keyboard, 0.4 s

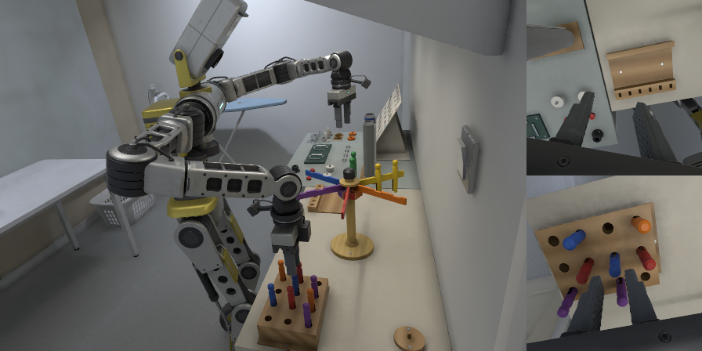R 1 499 615, 0 100 0, 31 0 95, 25. L 241 345 1169, 1 100 0, -68 0 -73, 45. Base. Camera 628, -5 40 91, 99 13 0

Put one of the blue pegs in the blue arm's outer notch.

R> f8 w1
